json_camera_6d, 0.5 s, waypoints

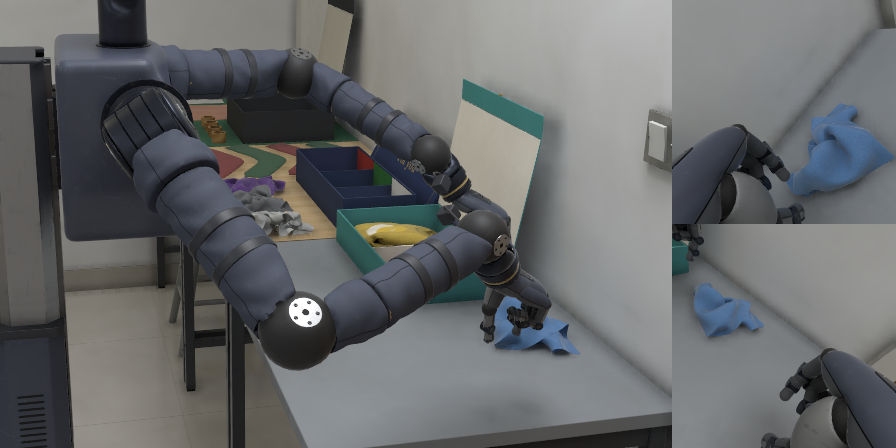R 254 162 1558, -14 85 50, 87 -14 48, 22, tips 15 21 124, 15 73 125, 6 43 74, -10 40 66, -21 39 60. L 275 68 1876, 2 95 30, -100 -1 9, 14, tips 15 -26 125, 15 -67 125, 6 -44 74, -10 -40 66, -21 -39 60. Base. Camera 1556, 2 -95 -31
{"right": {"position": [0.254, 0.162, 1.558], "rotation": [-0.478, -0.502, 0.721, 0.866, -0.135, 0.481], "gripper": 0.022, "thumb": [0.015, 0.021, 0.124], "index": [0.015, 0.073, 0.125], "middle": [0.006, 0.043, 0.074], "ring": [-0.010, 0.040, 0.066], "little": [-0.021, 0.039, 0.060]}, "left": {"position": [0.275, 0.068, 1.876], "rotation": [-0.089, 0.297, -0.951, -0.996, -0.006, 0.092], "gripper": 0.014, "thumb": [0.015, -0.026, 0.125], "index": [0.015, -0.067, 0.125], "middle": [0.006, -0.044, 0.074], "ring": [-0.010, -0.040, 0.066], "little": [-0.021, -0.039, 0.060]}, "base": [0.000, 0.000, 0.000]}

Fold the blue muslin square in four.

{"right": {"position": [0.254, 0.162, 1.557], "rotation": [-0.471, -0.501, 0.726, 0.870, -0.129, 0.476], "gripper": 0.022, "thumb": [0.015, 0.020, 0.124], "index": [0.015, 0.072, 0.125], "middle": [0.006, 0.044, 0.074], "ring": [-0.010, 0.040, 0.065], "little": [-0.021, 0.039, 0.060]}, "left": {"position": [0.294, 0.125, 1.832], "rotation": [-0.085, 0.300, -0.950, -0.995, 0.030, 0.098], "gripper": 0.013, "thumb": [0.015, -0.027, 0.125], "index": [0.015, -0.067, 0.125], "middle": [0.006, -0.043, 0.075], "ring": [-0.010, -0.040, 0.066], "little": [-0.021, -0.039, 0.059]}, "base": [0.000, 0.000, -0.001]}
